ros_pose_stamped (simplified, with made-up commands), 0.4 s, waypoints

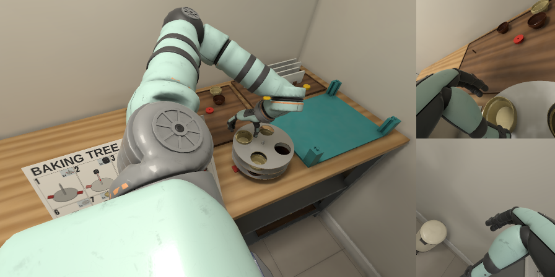R 402 -541 383, 0 0 -100, 100 0 0, 81, tips 13 -10 103, 18 89 104, 3 90 105. L 308 442 134, 3 2 -100, 66 -75 0, 66, tips 13 0 104, 18 -78 105, 3 -78 105. Base. Head 67 48. Camera 36 72 612, 24 61 -75, 92 -39 -3
right_pose: {position: {x: 0.4022, y: -0.5414, z: 0.3831}, orientation: {x: -0.707, y: -0.707, z: -0.002, w: 0.000}}
right_gripper: {position: 0.0806}
right_thumb: {thumb_x: 0.0126, thumb_y: -0.0104, thumb_z: 0.1033}
right_index: {index_x: 0.0178, index_y: 0.0890, index_z: 0.1043}
right_middle: {middle_x: 0.0034, middle_y: 0.0896, middle_z: 0.1053}
left_pose: {position: {x: 0.3079, y: 0.4423, z: 0.1337}, orientation: {x: -0.936, y: -0.350, z: -0.016, w: 0.006}}
left_gripper: {position: 0.0657}
left_thumb: {thumb_x: 0.0128, thumb_y: 0.0000, thumb_z: 0.1044}
left_index: {index_x: 0.0182, index_y: -0.0784, index_z: 0.1053}
left_middle: {middle_x: 0.0031, middle_y: -0.0782, middle_z: 0.1051}
base: {forward: 0.0000, left: 0.0000, turn_left: 0.000}
head: {pan: 1.175, tilt: 0.844}

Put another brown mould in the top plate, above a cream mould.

right_pose: {position: {x: 0.4018, y: -0.5410, z: 0.3835}, orientation: {x: -0.707, y: -0.707, z: 0.000, w: 0.001}}
left_pose: {position: {x: 0.2849, y: 0.5170, z: 0.1337}, orientation: {x: -0.951, y: -0.310, z: -0.013, w: 0.002}}
left_gripper: {position: 0.0678}
left_thumb: {thumb_x: 0.0129, thumb_y: 0.0009, thumb_z: 0.1044}
left_index: {index_x: 0.0181, index_y: -0.0798, index_z: 0.1053}
left_middle: {middle_x: 0.0032, middle_y: -0.0797, middle_z: 0.1051}
base: {forward: 0.0004, left: 0.0000, turn_left: 0.000}
